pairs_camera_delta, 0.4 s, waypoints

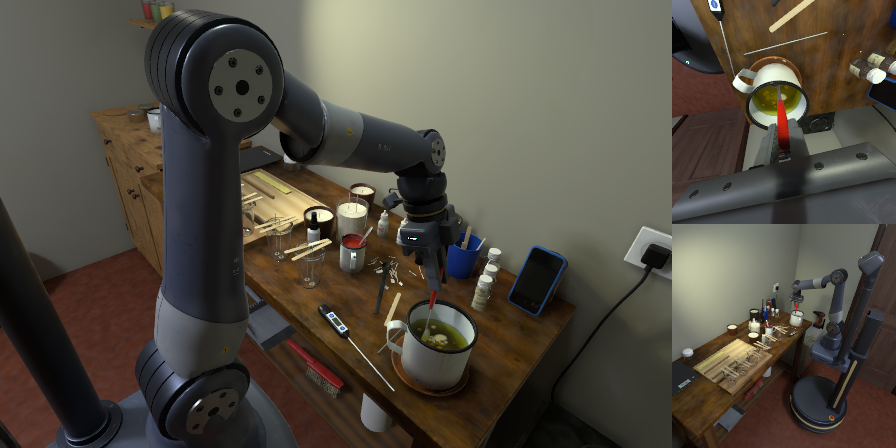R 177 97 654, 24 91 33, 61 -40 68, 15. Base. Camera 618, 4 -84 -54

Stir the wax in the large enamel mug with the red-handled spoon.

position x=+24 y=+28 z=-42 rotation rx=+0.1 ry=-0.3 rz=+0.4 grip=-7 | base forward=+0 left=-1 turn_left=+0.0
